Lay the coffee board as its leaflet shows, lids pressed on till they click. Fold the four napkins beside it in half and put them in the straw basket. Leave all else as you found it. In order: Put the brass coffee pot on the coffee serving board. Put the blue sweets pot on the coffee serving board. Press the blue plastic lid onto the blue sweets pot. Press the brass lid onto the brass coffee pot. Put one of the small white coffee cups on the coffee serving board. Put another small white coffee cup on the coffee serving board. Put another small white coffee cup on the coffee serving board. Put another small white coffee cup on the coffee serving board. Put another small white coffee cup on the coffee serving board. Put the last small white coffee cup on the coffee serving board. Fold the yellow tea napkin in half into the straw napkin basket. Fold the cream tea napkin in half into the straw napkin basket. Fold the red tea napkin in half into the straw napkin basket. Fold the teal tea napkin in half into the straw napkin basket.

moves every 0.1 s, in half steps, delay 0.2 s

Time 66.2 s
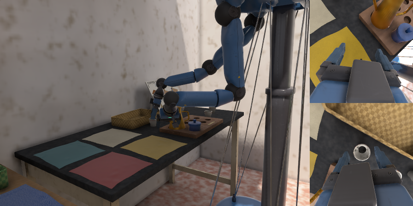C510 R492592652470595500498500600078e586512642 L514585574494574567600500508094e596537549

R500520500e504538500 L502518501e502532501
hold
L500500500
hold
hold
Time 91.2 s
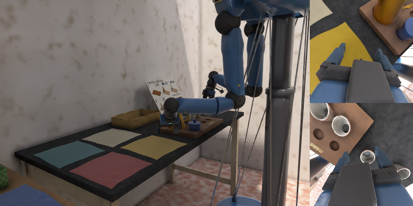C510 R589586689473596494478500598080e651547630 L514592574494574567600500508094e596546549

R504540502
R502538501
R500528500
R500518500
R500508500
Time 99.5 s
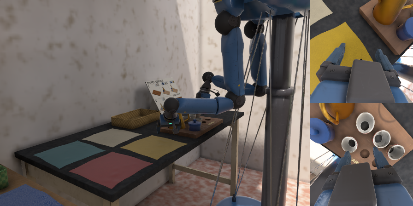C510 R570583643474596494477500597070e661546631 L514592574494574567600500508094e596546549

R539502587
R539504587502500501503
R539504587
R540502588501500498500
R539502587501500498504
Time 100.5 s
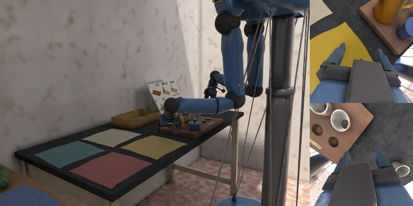C510 R592585691474596494477500597075e651547630 L514592574494574567600500508094e596546549

R540502588501500498503
R539502587
R537502586500502500504
R536508583
R535514576503500499500
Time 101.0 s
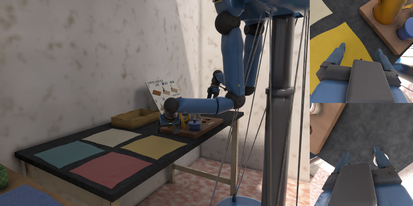C510 R603585715474596494477500597078e645546645 L514592574494574567600500508094e596546549

R523526549
R510538520
R503542504
R500538500
R498530499
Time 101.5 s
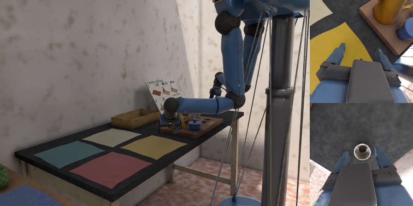C510 R611592731474596494477500597079e644543657 L514592574494574567600500508094e596546549

R498520499
hold
hold
hold
R501500498500500500496
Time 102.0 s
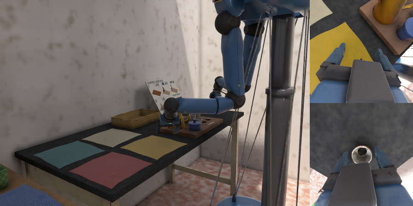C510 R611599731474596494477500597079e644543657 L514592574494574567600500508094e596546549

hold
hold
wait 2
R500498500500500500496
hold
R500500500500500500496
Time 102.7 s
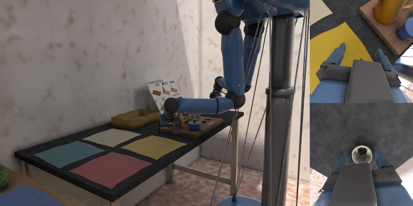C510 R611599731474596494477500597075e644544656 L514592574494574567600500508094e596546549

hold
R500500500500500500496
hold
R500498500500500500496
hold
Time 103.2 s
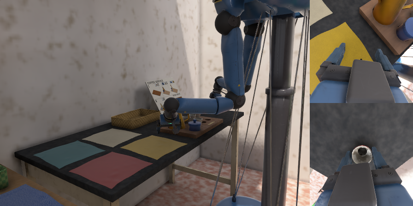C510 R611599731474596494477500597063e644544656 L514592574494574567600500508094e596546549

R500500500500500500496
hold
R500500500500500500496
hold
R500500500500500500496
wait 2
R500492500
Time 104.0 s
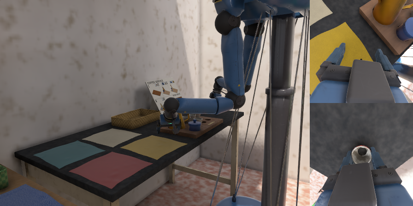C510 R611598731474596494477500597055e644543657 L514592574494574567600500508094e596546549

R500482500
R501466498
R501454494
R495454473
R487464447
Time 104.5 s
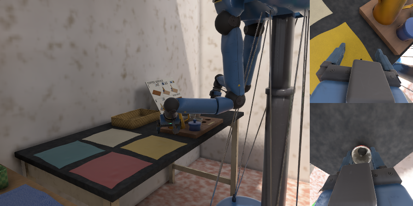C510 R611593731474596494477500597055e644543657 L514592574494574567600500508094e596546549

R483480423
R479492408
R477498403
R478498401
R477500403
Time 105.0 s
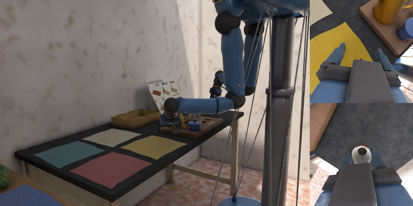C510 R606586712475597495478499597055e646546644 L514592574494574567600500508094e596546549

R477500403
R480500402
R477500403
R473498403
R467498407
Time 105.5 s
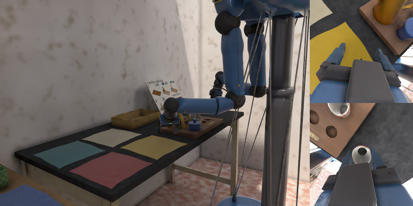C510 R600586685475597495478499597055e655546623 L514592574494574567600500508094e596546549

R455500412
R446502417
R440502421
R437502424
R436504425
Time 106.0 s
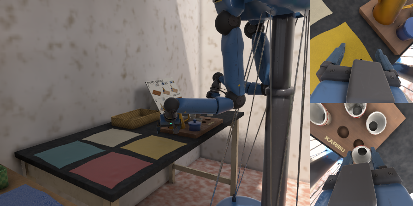C510 R588586660475597495478499597055e669543619 L514592574494574567600500508094e596546549

R441508432
R462516458
R485522484
R496518498
R500512500
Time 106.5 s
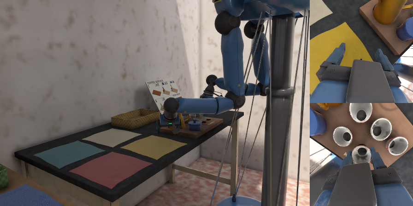C510 R575589644474596494477500597055e667545629 L514592574494574567600500508094e596546549

hold
hold
hold
R500502500
R500504500
R502508501
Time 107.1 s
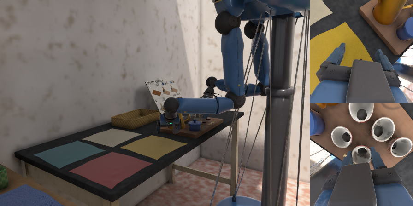C510 R575591644474596494477500597055e667545629 L514592574494574567600500508094e596546549

R502510501
R500512500
R500512500
R500510500
R500506500
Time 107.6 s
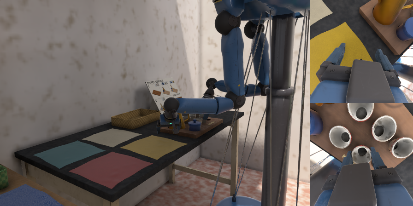C510 R575594644474596494477500597055e668545629 L514592574494574567600500508094e596546549

hold
hold
R500500500501500498512
hold
R500500500500500500500
hold
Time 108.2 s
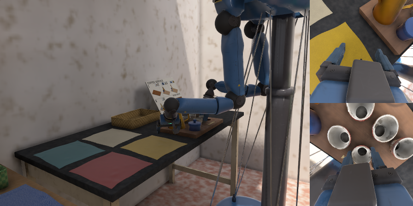C510 R575595644474596494477500597055e668545629 L514592574494574567600500508094e596546549

hold
hold
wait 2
R500492500
R502482501
R500464500
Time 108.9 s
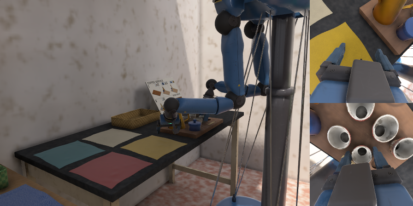C510 R575595644474596494477500597067e668545629 L514592574494574567600500508094e596546549

R498454504
R493454523
R487462547500500500503
R480480570
R475496586
